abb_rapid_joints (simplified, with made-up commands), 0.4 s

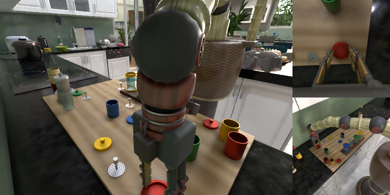R joints -21 80 7 29 0 63 19, 811 307 44, -1 0 -100, -3 100 0, 54. Torso joints 415. Camera 952 423 341, -61 -66 -43, -74 67 1
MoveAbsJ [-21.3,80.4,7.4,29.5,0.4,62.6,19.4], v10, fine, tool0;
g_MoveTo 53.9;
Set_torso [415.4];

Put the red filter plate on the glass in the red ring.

MoveAbsJ [-21.3,79.0,8.3,30.7,0.4,61.9,19.3], v20, fine, tool0;
g_MoveTo 44.9;
